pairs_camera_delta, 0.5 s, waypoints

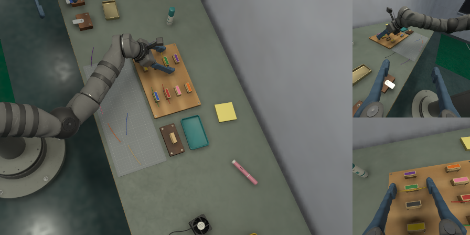R -43 -236 1313, 56 4 83, 36 89 -28, 89. L -434 -410 1185, 50 83 24, -72 56 -41, 124. Camera 1973, 15 -35 -92

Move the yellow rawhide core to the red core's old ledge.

R: position x=-18 y=-2 z=-29 rotation rx=-0.4 ry=-0.7 rz=+0.2 grip=-3
